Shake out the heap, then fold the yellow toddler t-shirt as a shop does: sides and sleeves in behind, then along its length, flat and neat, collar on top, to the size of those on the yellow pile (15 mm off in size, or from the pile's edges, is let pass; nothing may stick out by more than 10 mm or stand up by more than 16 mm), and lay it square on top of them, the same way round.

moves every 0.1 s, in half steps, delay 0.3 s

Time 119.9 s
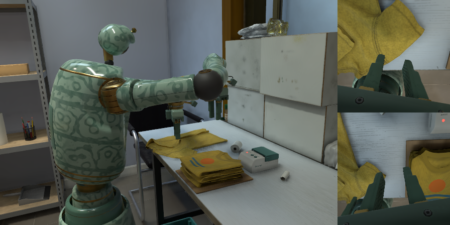C514 R543577520500600500552500414030e526531451 L504598532499600500512500401030e486554602

R536546594501504498500 L518514481501484498500
R536546589 L518514481498482499500
R531546581503504499500 L517514483498482499500
R525544568 L516516487501484498503
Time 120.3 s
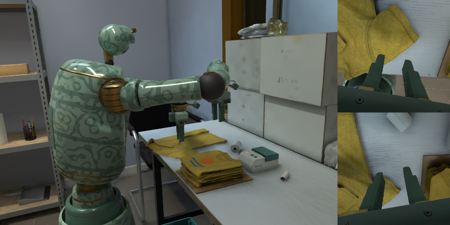C514 R550585538499600499550500413030e531535468 L508601529500600500523501403030e487554598

R522546554 L512518485501486498500
R518548541 L511520487498488499500
R516552536 L511524489498490499500e495524485
R515552534 L508526490500490500500
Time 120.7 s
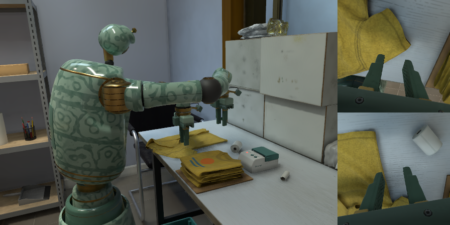C514 R557595555499600500548500412030e532541487 L512605525500600500535500406033e487556593

R508532523e494504528 L505516493
Re500474511
R500498500e501458503
Re500456504 L498498499
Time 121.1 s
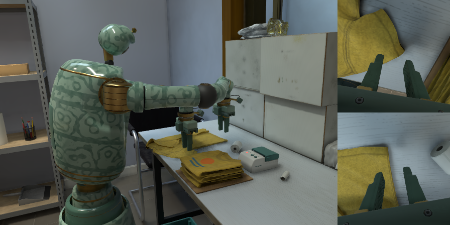C514 R560606563499600500548500412030e529548498 L514610523500600500543500410033e486560590

R498500499e498458506
Re496460509
R501506503e495474519 L501504498500498500500
R506524513 L504514495500494500500
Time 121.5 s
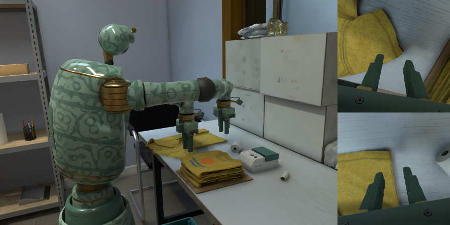C514 R561607564500600500548500412030e529541499 L514610523500600500543500410033e486560590

R510536519 L505518493500494500500
R507532516 L504516495500494500500
R503518510 L501510496
hold
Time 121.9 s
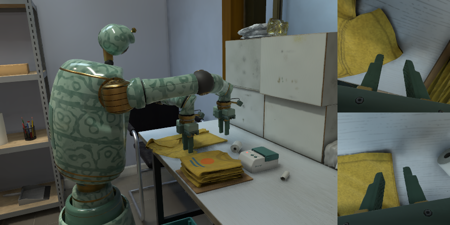C514 R561610565500600500548500412030e528537503 L515612522500600500545500411033e485561589

hold
hold
R500508500 L500508500
R500518500498500499500 L501518503
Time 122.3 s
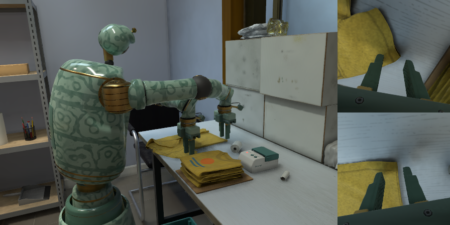C514 R563615568500600500548500412030e526541507 L515615521500600500548500412033e485562588

R500522500 L501522503
R500520500 L502518501499498497500
L500510500
R500502500 L500504500500500500500
R500500500
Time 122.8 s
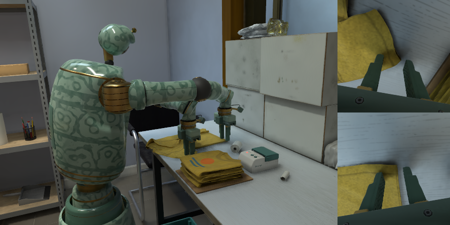C514 R563618568500600500548500412030e526543508 L516618522500600500547500412033e484564588

hold
hold
hold
R498500499 L498500499
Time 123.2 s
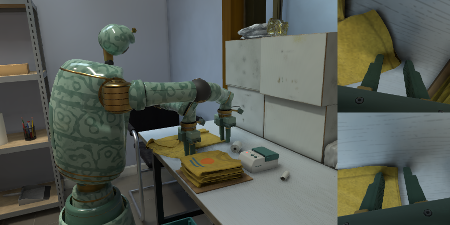C514 R563620568500600500548500412030e526545509 L516619522500600500548500412033e484565588

R498502499 L500502500
R498504499 L499504502
R500504500 L497504501
R500504500 L498504499
R500506500
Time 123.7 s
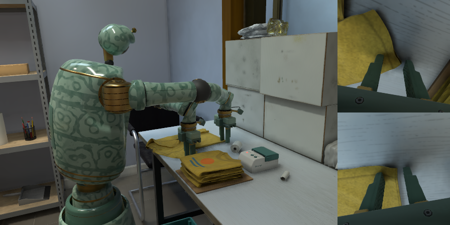C514 R563620568500600500548500412030e526545508 L516620522500600500548500412033e484565587

L500504500
R498504499
R497504501 L497504501
R497504503500500500497 L497504503500500500496
R496504505 L496504505
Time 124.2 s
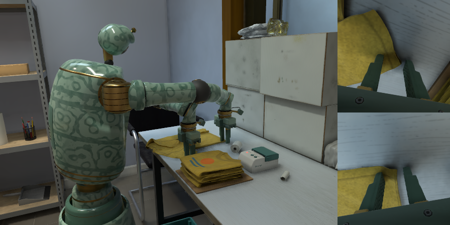C514 R563621568500600500548500412030e525545509 L516620522500600500548500412033e484566587

R496504505500500500493 L498504506498500499493
R496504505 L498504506
R496504505498500499494 L498504506500500500497
R496504505 L498504506
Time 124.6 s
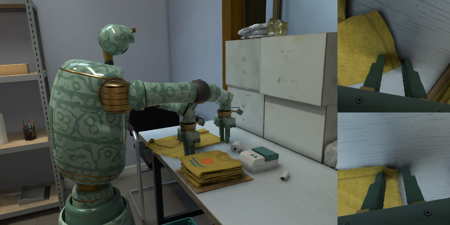C514 R563621568500600500548500412027e525545509 L516620522500600500548500412029e484566588

R497504503500500500497 L498504506500500500494
R496504505 L496504505
R496504505500500500496 L496504505500500500497
R496504505 L497504507
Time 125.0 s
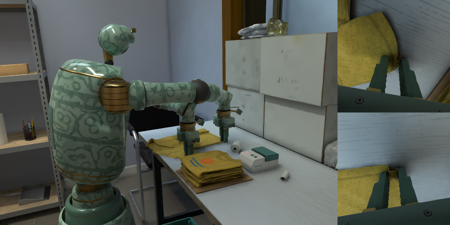C514 R562621569501600500548500412016e525545510 L515620523500600500548500412019e484566589

R496504505500500500497 L498504506500500500497
R496504505 L498504506
R496504505 L496504505
hold
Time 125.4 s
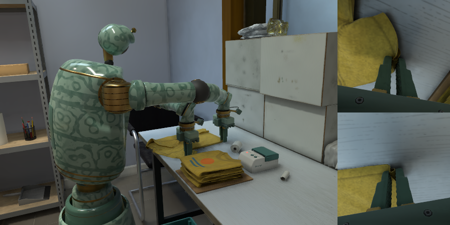C514 R562621570501600500548500412009e525546510 L515620524501600500548500412009e484566591

hold
hold
hold
hold
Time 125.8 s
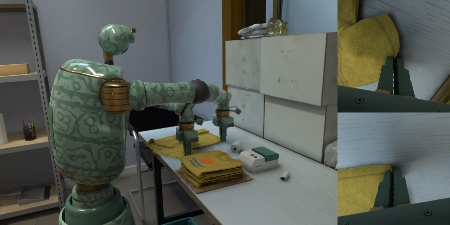C514 R561621571501600500548500412003e525546511 L514620525501600500548499412004e484566592

hold
hold
hold
hold
hold
hold
hold
hold
hold
hold
hold
hold
hold
hold
hold
hold
hold
hold
hold
hold
hold
R498506499
hold
R498504499
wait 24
Le504494501
Le511464504
Le516438502
R497506501 L497504501e516426498
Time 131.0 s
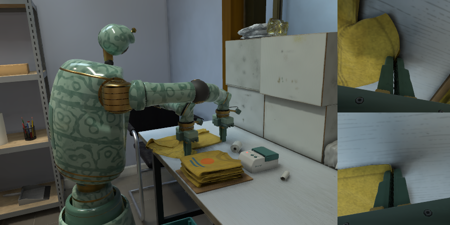C514 R561621571501600500548500412003e525546511 L514620525501600500548500412004e484566592

L497504501499500502500e514426492
Le510424485
L497504501e505424476
R498502499 L497498503e501440481
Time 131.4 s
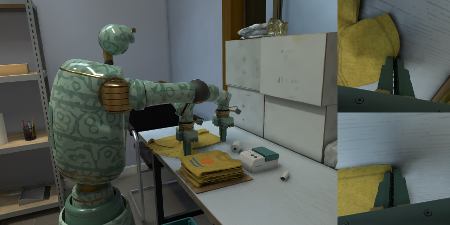C514 R561621571501600500548500412003e525546511 L514620525501600500548499412004e487554592

R497498501 L496488505e500464496
R496490505 L495472509e500466506
R495482507499500502500 L492454514e496440505
R493476506 L488448519501500503500
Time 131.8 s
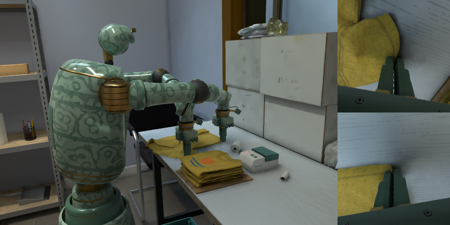C514 R561620571501600500548500412003e524546511 L514619526501600500548499412004e488539589

R493476508 L488450521
R494480510 L487456523
R493482512 L485462526
R491486512 L482470529
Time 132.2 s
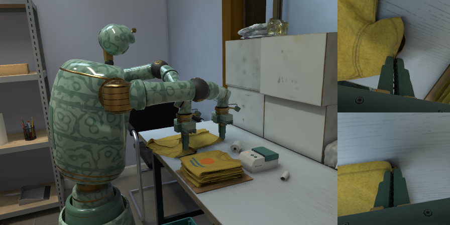C514 R560617572500600500548500412003e524544512 L512610529500600500548500412004e487528591

R490488513 L481472533
R492490516 L480478535
R491490518 L479484537
R489494517 L478490539
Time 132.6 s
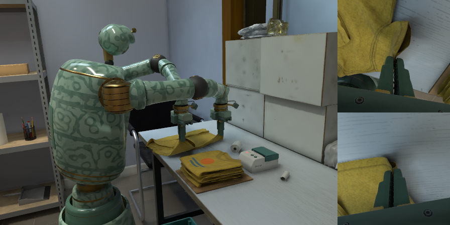C514 R559613575500600500548500412003e524542513 L509603535500600500548500412004e485522597

R489496517 L478494539
R489498517 L476496540
R488498519 L476498540
R489498517 L476500540
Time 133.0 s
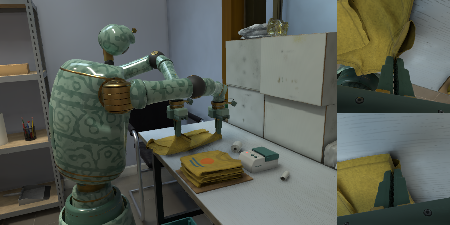C514 R557612579500600500548500412003e522542516 L505600543500600500548500412004e483517605

R489498517498500499500 L478500541
R492500516 L478502539
R489502517500500500500 L477504536
R490504515 L480510535e488510536
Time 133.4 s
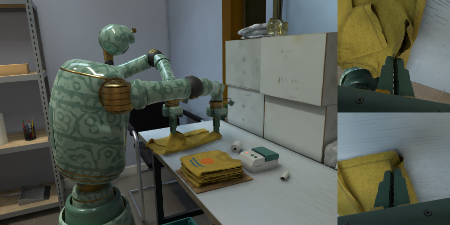C514 R555612582500600500548500412003e520543520 L501599551500600500548500412004e480515614

R490506515 L480518535
R492508514 L481524531
R493508512 L483524528
R494510510 L485526522
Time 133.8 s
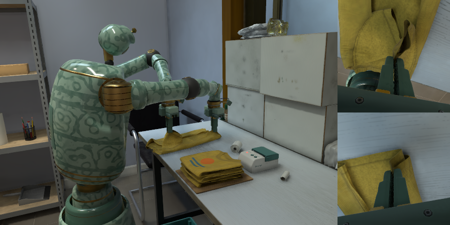C514 R552612586500600499548500412003e517544524 L496601560500600500548500412004e477515622

R495512509 L488532519
R495514507 L490536515
R496516505 L490540513
R496514505 L492536510
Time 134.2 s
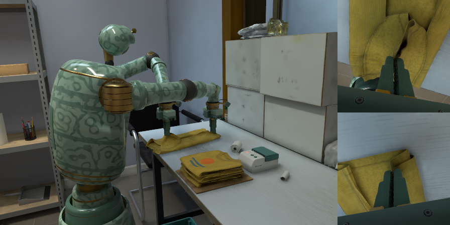C514 R551614589500600499548500412003e514547528 L492607566500600500548500412004e475518627

R496510505 L495526509
R499506502 L496516505
hold
hold
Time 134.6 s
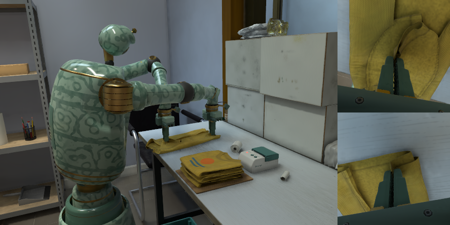C514 R551618590500600499548500412003e512549530 L491615568499600500548501412004e476524629

R498498499
hold
hold
R500498500 L497498503
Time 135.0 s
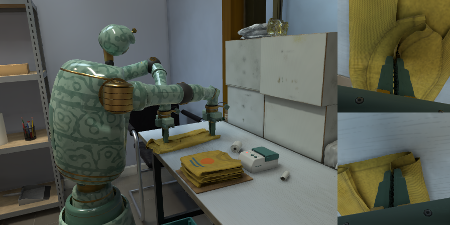C514 R550618590500600499548500412003e510550531 L491617569500600500548501412004e476525630

R499498502 L496498505
R499498504 L495498509498500499500
R500498504 L494498510
R500498504501500498500 L494500510
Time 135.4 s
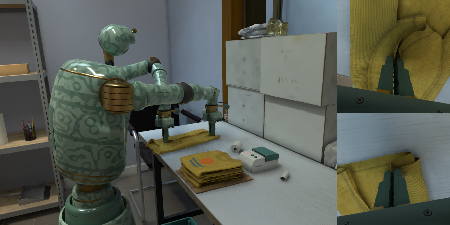C514 R551618590500600499548500412003e511550531 L490616569500600500548501412004e476525630

L496500509
Re498498499
hold
L498498499
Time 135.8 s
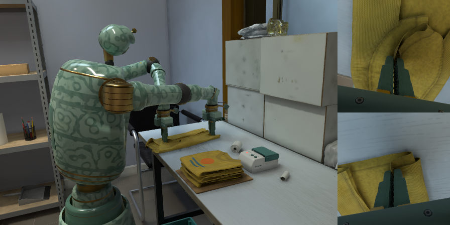C514 R551618591500600500548499412003e508551533 L489616572500600499548500412004e474525633

hold
hold
L501492498501502498500
L502482494
L503472493
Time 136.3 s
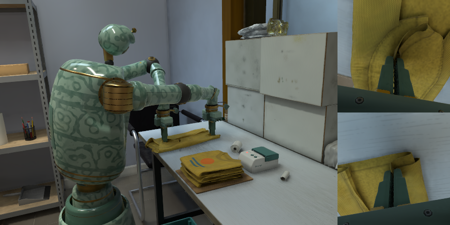C514 R551618591500600500548500412003e508551534 L489616572500600500548500412004e474525633

L503464493
L503462493
L503464493502500501500
L502468494
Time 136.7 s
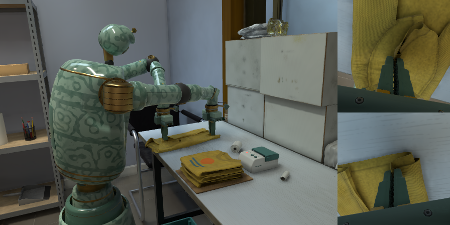C514 R551618591500600500548500412003e508551534 L490613571501600500547499412004e473523632

L501472496
L501478498
L498486499
L497498503
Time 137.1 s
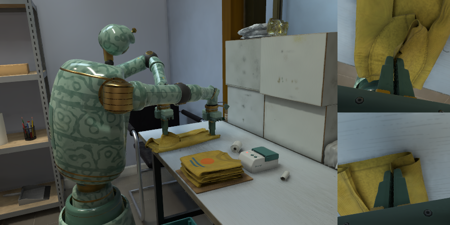C514 R551618591500600500548500412003e508551534 L491605570500600500547500412004e472517631

L495512509
L490524513
L490530515
L490530513
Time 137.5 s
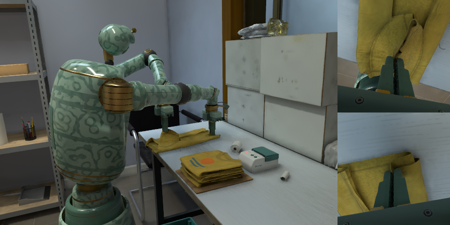C514 R551618591500600500548500412003e508551534 L490602570500600500547500412004e471515631

L494528510
L495528507
L496528505
L495522502
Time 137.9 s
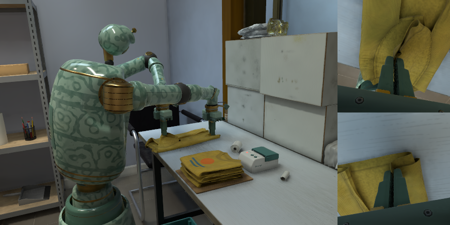C514 R551618591500600500548500412003e508551534 L489608573500600500547500412004e471519634

L497514501
hold
hold
hold
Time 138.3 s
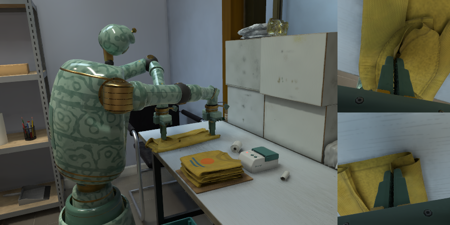C514 R551618591500600500548500412003e508551534 L488614574500600501547500412004e472523634

R497498501500500500505 L497500501500500500505
R497498503500500500510 L496500505500500500511
R496498505 L493498506
R493498506500500500507 L493498508500500500507
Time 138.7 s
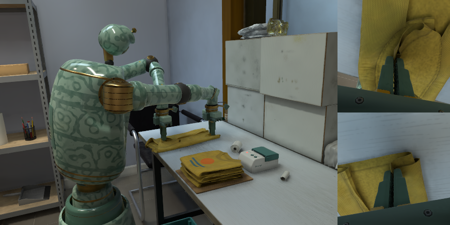C514 R551618591500600500548500412003e508551534 L488615574500600501547500412004e472524634

R493498506 L495500507
R496498505 L497500507
R497496503
L497498503
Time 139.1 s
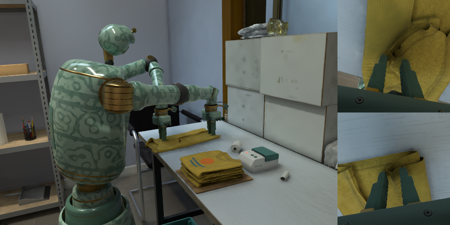C514 R550618592500600500548500412020e506551536 L487615576500600500547500412022e471523636

R497494501 L497498503
R499490502 L495498507
R499486504e507492494 L493498512
R497484503e516486487 L490496513
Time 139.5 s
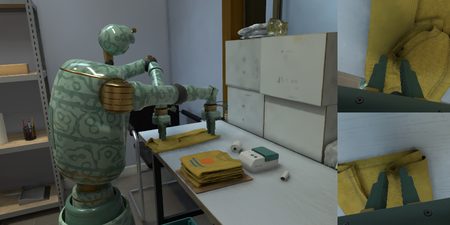C514 R549618593500600500548500412020e504552537 L487615577500600500547500412022e471523637

R498484499e519484484 L490496513
R497480497500500500503e519482484 L491494512
R495474496e527478476 L493484512
R494470493 L494472510500500500503
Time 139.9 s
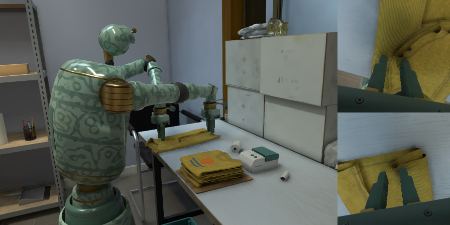C514 R549615593500600500548499412020e506550536 L485615579500600500547500412022e469523639

R494464489 L495458509
R491460486502500501503 L495448509
R488460480 L492448510
R487464478499498502500 L493456512500502500500e472476517
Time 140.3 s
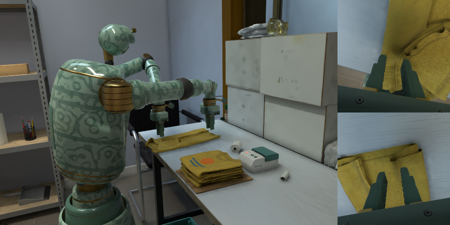C514 R548609592501600500548499412023e511545531 L484611582500600500547500412025e466521642

R482470474499490502500 L492464514500514500500
R478474468500478500500 L491472518500526500503
R475474454500472500500 L488474521500532500500
R471474443499470502503 L485476526500534500500
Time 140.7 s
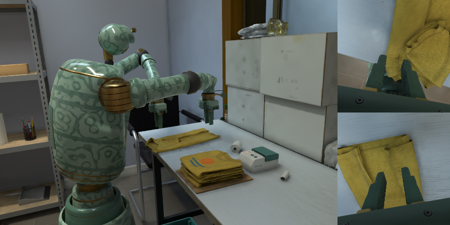C514 R546602588500600500549500413026e518538523 L483600584501600500546500411025e460514645

R464474432499470502500e530464424 L484478530500536500500
R459474424499468502500 L482478534500538500500
R455476416499466502500 L482478536502538501500
R452476413500466500500 L481478538502538501503
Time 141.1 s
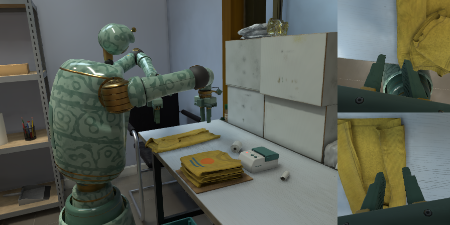C514 R541596578501600500565500424029e525531510 L480595589501600499523499403028e452513650

R451478410497468501500 L481480538500538500500
R452478408497468501500 L480482540500538500500
R452480408499470502500 L481482538502536501500
R452482408499470502503 L482484536502534501500
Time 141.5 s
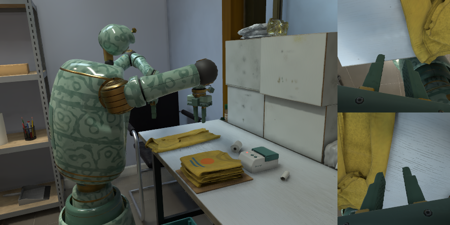C514 R531591560501600501582500442029e529525490 L476590597500600500494500400031e442514657

R453484411497472501500 L482484536502532501500
R457484417497474501500 L482486536500530500500
R461486425497476501500 L485488533500526500500
R465488430497478501500 L487490527502524501503
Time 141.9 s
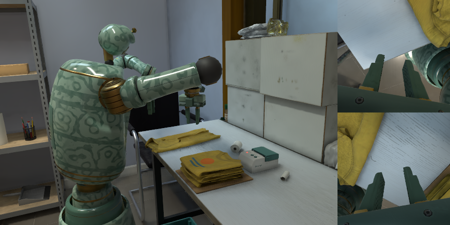C514 R521587541500600501592500462032e529522471 L472587606500600499468500405031e430517663

R471492442497482501500 L489492523502520501500
R476492452499486502503 L490494520502516501500
R483494467500490500500 L492496514500510500500
R489496479498494499500 L495496507500506500500
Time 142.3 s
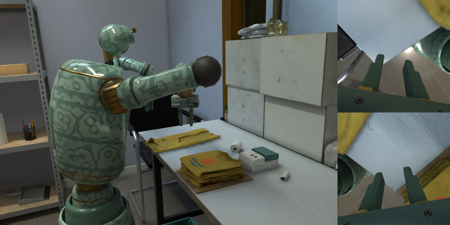C514 R513584525500600500598500478032e526521455 L469584612500600499450500413034e421521666

L499498504
R497500497
hold
hold
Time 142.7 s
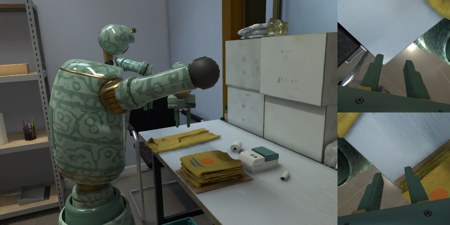C514 R510583519500600500599500484035e523521448 L468583615500600499444500417034e416523667

hold
hold
B500500505
L498498499 B499500519
B498500535
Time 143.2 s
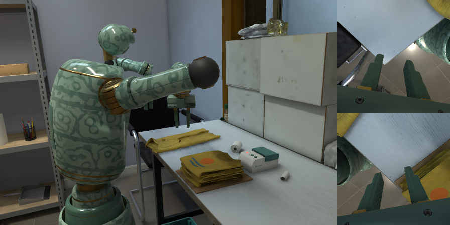C514 R510583519500600500599500484035e523521448 L468584615500600500444500417034e416523667

B498500544
B498500542
B498500527
hold
